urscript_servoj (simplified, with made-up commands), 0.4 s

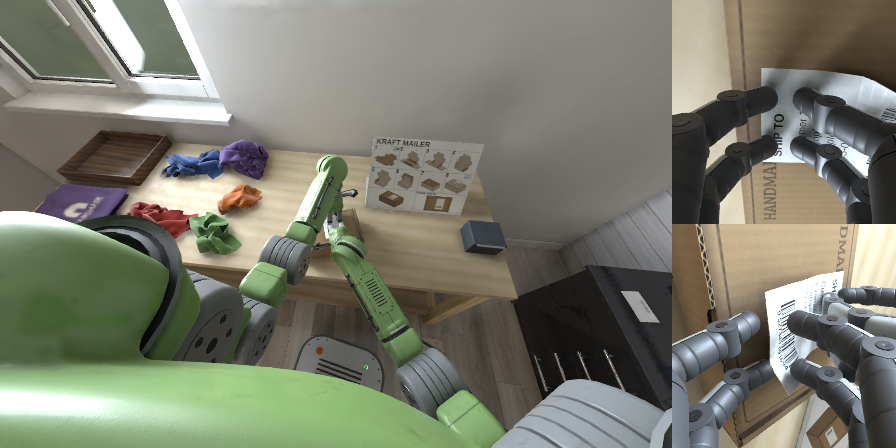R joints -45 -25 62 57 4 -64 36, 486 143 908, 59 32 -74, 65 36 67, 16, tips 18 -22 146, 18 10 146, -18 12 146, -18 -15 146. L joints -2 7 50 40 40 -119 71, 569 181 892, 1 0 -100, -88 -48 -1, 9, tips 18 13 146, 18 -12 146, -18 -12 146, -18 12 146. Torso joints 784. Base. Head 17 57. Camera 94 21 1618, 52 16 -84, 30 -95 0
right: servoj([-0.7816, -0.4295, 1.0787, 1.0030, 0.0779, -1.1135, 0.6363])
right: rq_move(222)
right: set_thumb([0.018, -0.022, 0.146])
right: set_index([0.018, 0.010, 0.146])
right: set_middle([-0.018, 0.012, 0.146])
right: set_ring([-0.018, -0.015, 0.146])
left: servoj([-0.0352, 0.1262, 0.8645, 0.6989, 0.7012, -2.0773, 1.2381])
left: rq_move(237)
left: set_thumb([0.018, 0.013, 0.146])
left: set_index([0.018, -0.012, 0.146])
left: set_middle([-0.018, -0.012, 0.146])
left: set_ring([-0.018, 0.012, 0.146])
set_torso([0.784])
set_base([0.000, 0.000, 0.0000])
set_head([0.3018, 1.0004])

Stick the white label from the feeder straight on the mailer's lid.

right: servoj([-0.7801, -0.4440, 1.0915, 1.0105, 0.0953, -1.1353, 0.6377])
right: rq_move(193)
right: set_thumb([0.019, -0.024, 0.147])
right: set_index([0.018, 0.023, 0.147])
right: set_middle([-0.018, 0.024, 0.147])
right: set_ring([-0.018, -0.026, 0.146])
left: servoj([-0.0318, 0.1511, 0.8194, 0.6791, 0.6873, -2.0393, 1.2143])
left: rq_move(195)
left: set_thumb([0.018, 0.014, 0.147])
left: set_index([0.018, -0.032, 0.152])
left: set_middle([-0.018, -0.031, 0.151])
left: set_ring([-0.018, 0.014, 0.147])
set_torso([0.783])
set_base([0.000, 0.000, 0.0002])
